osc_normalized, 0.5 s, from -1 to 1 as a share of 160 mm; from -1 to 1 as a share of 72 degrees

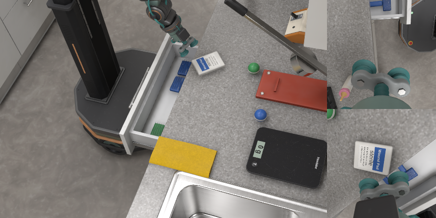R 529 -283 101, 45 -2 -89, -44 -87 -21, 40. L 485 -43 253, -1 -4 -100, -95 31 -1, 40. Camera 1029 -1354 1407, -31 50 -81, 93 34 -14

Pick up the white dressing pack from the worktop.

[0.039, 0.087, -0.065, 0.109, -0.040, -0.209, -1.00, 0.000, 0.000, 0.000, 0.000, 0.000, 0.000, -1.00]
